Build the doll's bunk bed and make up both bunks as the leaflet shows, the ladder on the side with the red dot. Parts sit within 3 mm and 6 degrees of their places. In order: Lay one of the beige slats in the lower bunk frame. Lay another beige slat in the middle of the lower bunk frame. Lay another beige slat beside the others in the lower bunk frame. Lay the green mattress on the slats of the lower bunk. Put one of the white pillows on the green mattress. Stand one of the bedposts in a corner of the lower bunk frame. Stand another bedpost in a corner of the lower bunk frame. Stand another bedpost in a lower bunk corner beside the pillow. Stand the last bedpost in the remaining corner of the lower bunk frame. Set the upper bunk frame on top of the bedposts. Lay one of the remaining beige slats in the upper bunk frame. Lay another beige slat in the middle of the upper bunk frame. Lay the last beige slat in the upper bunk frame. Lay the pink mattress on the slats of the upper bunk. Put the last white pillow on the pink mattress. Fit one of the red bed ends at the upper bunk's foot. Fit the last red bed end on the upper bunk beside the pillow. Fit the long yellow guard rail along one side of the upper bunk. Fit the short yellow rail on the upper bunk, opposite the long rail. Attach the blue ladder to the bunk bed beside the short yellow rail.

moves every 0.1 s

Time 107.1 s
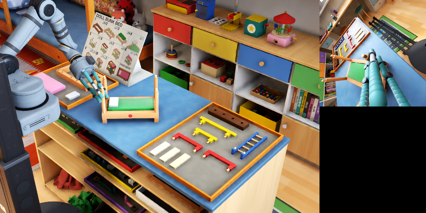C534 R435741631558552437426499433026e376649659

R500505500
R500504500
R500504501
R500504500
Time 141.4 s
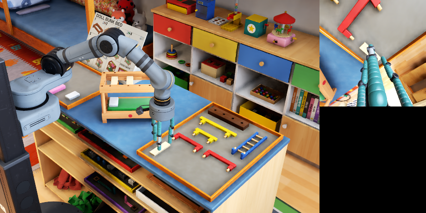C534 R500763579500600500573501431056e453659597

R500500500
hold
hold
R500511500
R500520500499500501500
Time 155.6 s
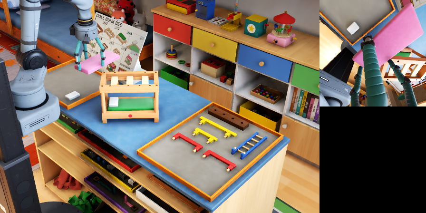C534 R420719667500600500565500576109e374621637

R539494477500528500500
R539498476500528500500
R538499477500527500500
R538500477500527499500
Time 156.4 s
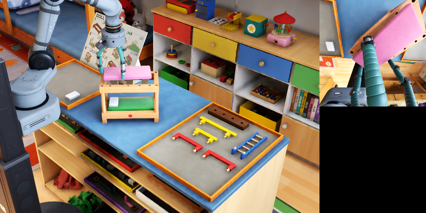C534 R450719648499600500600501508109e396624635

R510505494500507499500
R504503498500503499500
hold
hold
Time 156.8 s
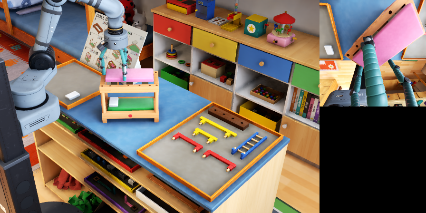C534 R452720647500600500600500503109e399624634

R500506500
R499513499499500500500
R500513500
R500509500500500499500
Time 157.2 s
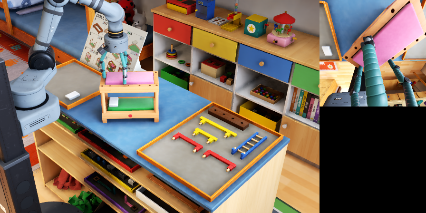C534 R452725647500600500600500503109e400625635

hold
R500501500
R500500500
hold
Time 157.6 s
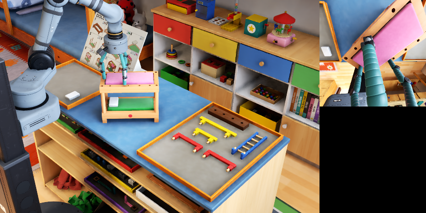C534 R452726647501600500600499503109e400625635

hold
R500500500500500500510
hold
hold
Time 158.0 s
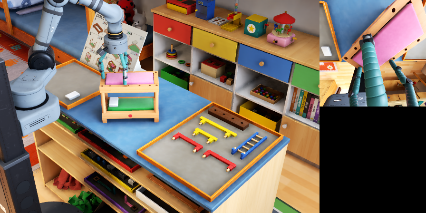C534 R452726647501600500600499503119e400625635

hold
hold
hold
R500487500500500500460
R497475502500499500460
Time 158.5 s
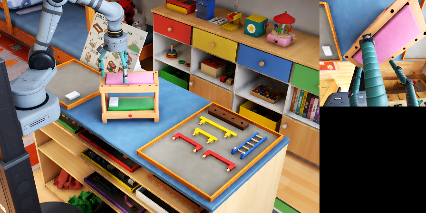C534 R452722647501600500600499504115e399625635

R481479510500494500460
R465489519500488501460
R456496524500485501465
R455499525499484500500
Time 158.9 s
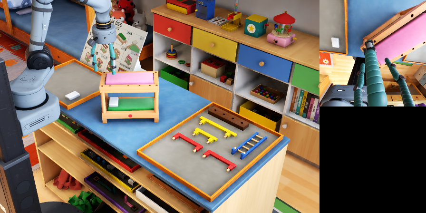C534 R437717656501600500598499521082e387622635

R455501525499484500500
R455503524500485501500
R457510523500485501500
R460518522500486501500e482501507
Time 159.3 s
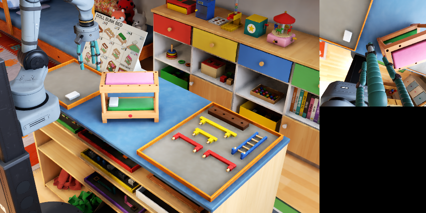C534 R418721666501600499590499544069e374621635

R466529519500488501500e490503512
R471537516501490501500
R474540515501491501500
R474540515500491500500
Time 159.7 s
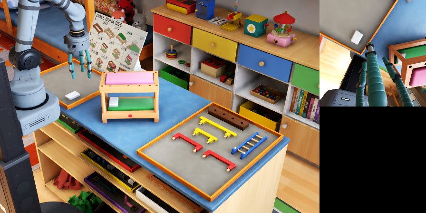C534 R405737673500600499582501557069e373623642

R474540515500491500500
R473541515501491500500
R474540514501491500500
R476538514501491500500
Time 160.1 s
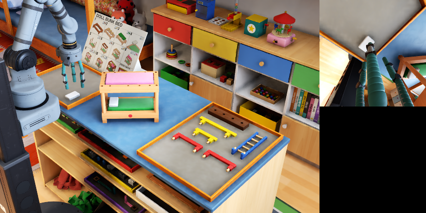C534 R393754679500600499573501568069e375629654

R480531511501493500500
R485522508501495500500
R493512505
R498504503501499500500
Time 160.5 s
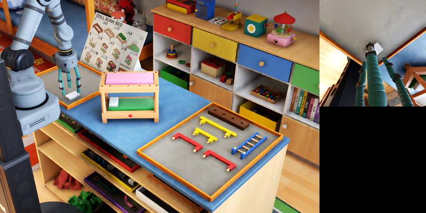C534 R388763682500600499569500572069e375635663

R500501501
hold
hold
hold
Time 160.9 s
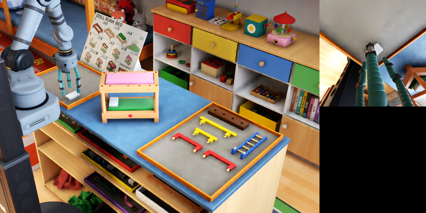C534 R388763683500600500569500573069e375635663

R500510499
R500520499
R500519500
R500512500
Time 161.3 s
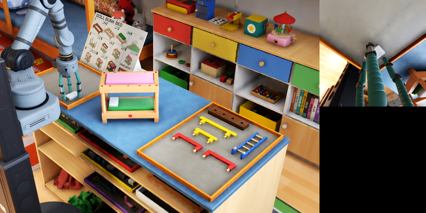C534 R388770682500600500569500573069e377639667

R499506499
hold
R500500500
R500500500500500500470
R500500500
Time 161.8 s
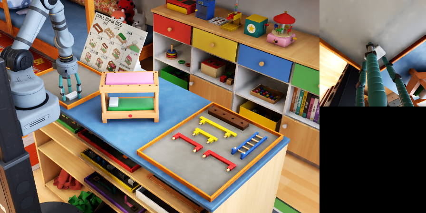C534 R388771682500600500569500573069e378640668

hold
hold
hold
hold
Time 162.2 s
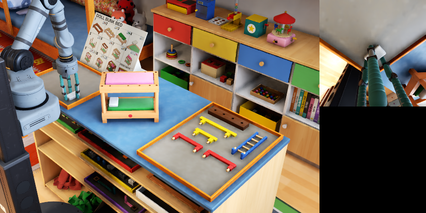C534 R388771682500600500569500573050e378640668

hold
hold
hold
hold
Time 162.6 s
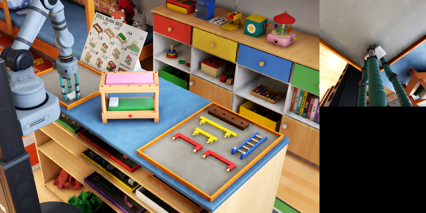C534 R388771682500600500569500573049e378640668

R500487500
R502473499500502500500
R510464494500511500500e490478472
R518462489500521500500
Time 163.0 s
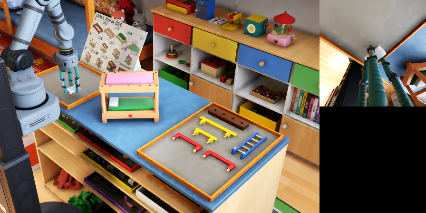C534 R390759681500600500576500564049e375634660

R523461487500527500500
R525462486499529501500
R526462485499529501500
R525462485499530500500
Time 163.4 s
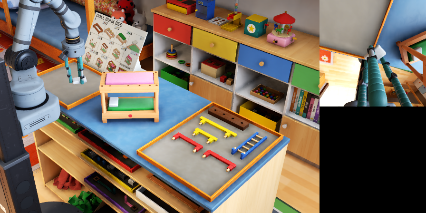C534 R401742675500600501596500527049e373625647

R525462485499530500500
R525463485499530500500
R526463485499529500500
R526464485499530500500
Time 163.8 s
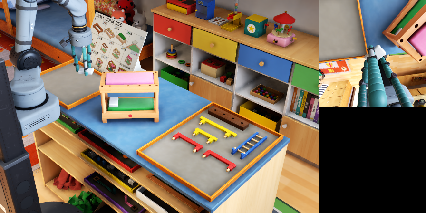C534 R412725668500600500598500483049e371622638

R525470485500530501500
R526478485500530501500
R526487485499530500500
R526493486499529500500
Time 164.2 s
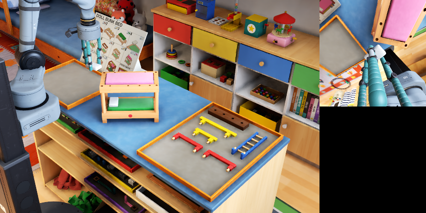C534 R423717662500600500581500441049e374621635

R526497485500529500500
R525499485500529500500
R525500486500529500500
R525500486500529499500
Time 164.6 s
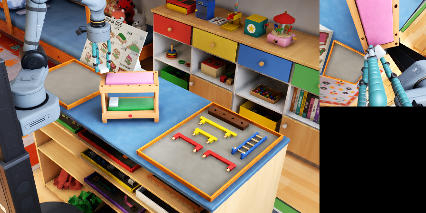C534 R434716655499600500548500412049e381622636

R525500486500529499500
R524501486500528500500
R521502488500524500500
R516504491500518499500
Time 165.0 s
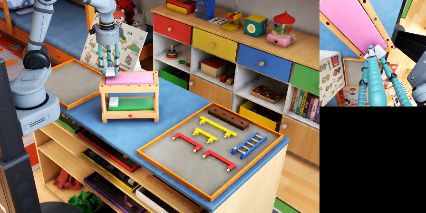C534 R444717650499600500510500401049e390623635

R509503495500511499500
R503501498
hold
hold
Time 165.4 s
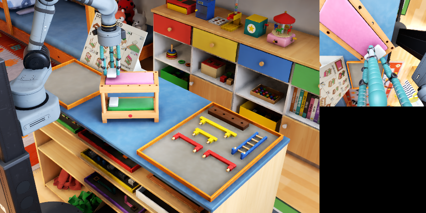C534 R445718649500600500504500400049e391624635

R500505500
R500510500
R501510501
R501507500
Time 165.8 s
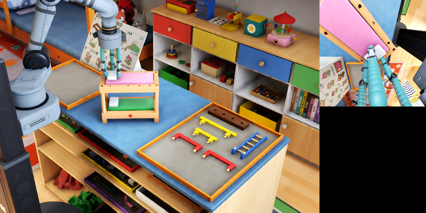C534 R446721649500600500504500400049e392624635

R500503500
hold
hold
R500500500499500500514
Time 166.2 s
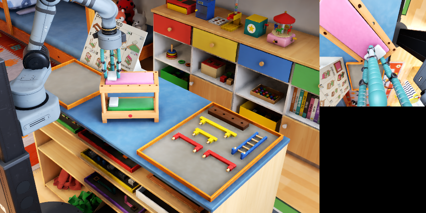C534 R445721649500600500504500400049e393624635

hold
hold
R500500500
hold
hold
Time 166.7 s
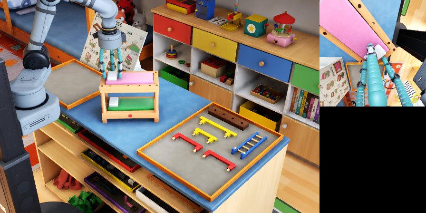C534 R445721649500600500504500400063e393624636

R500487500500500500471
R502476499501502500500
R513479492502511497500
R527488483503520495500
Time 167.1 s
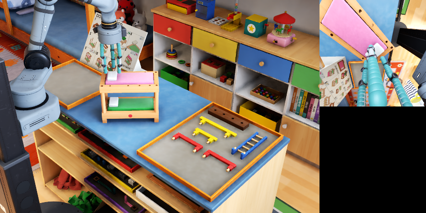C534 R448714648502600501497501400049e391623634

R534495479503525494500
R536499478503527492500
R536501478503527492500
R536502477504527492500e511505494
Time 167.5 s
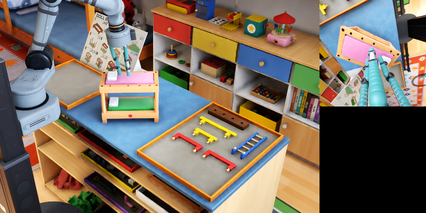C534 R463713638513599503459508409034e396624631

R536504477504527491500e511507495
R536505477503527491500
R535505478503527491500
R536506477503527491500
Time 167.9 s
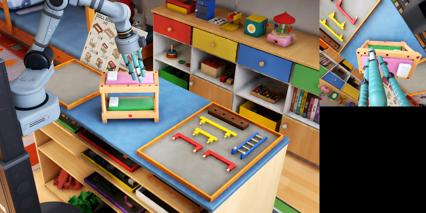C534 R479715628526597500428519434034e403627629

R536508477503527491500
R536510477503527491500
R535516477503527491500
R535523477503527491500
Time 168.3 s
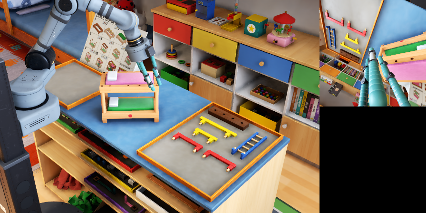C534 R494720618536593492410532469034e412631627

R534530477503526492500
R534535478503525492500
R533537479503524491500
R532538479502525491500
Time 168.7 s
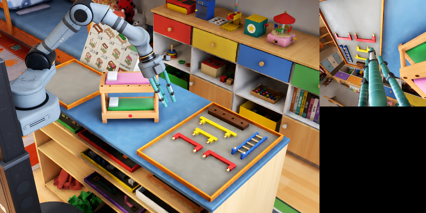C534 R509735608541590482410542506034e426642626

R531538479502525492500
R532538480503524492500
R532538479503524491500
R530537480502524492500
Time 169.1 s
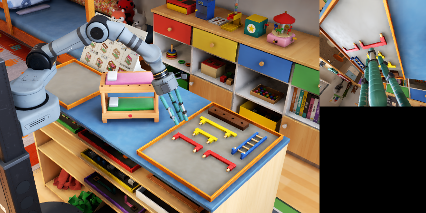C534 R523751599541586470424550541034e440660625

R525530484502519493500
R519522489501514494500
R510511494500508496500
R503504499
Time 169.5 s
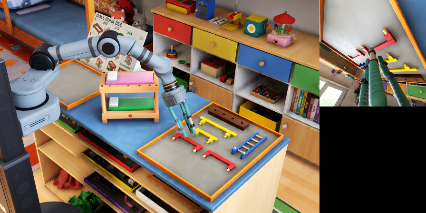C534 R531761593539584463439554558034e448674624

R501501500
hold
hold
hold
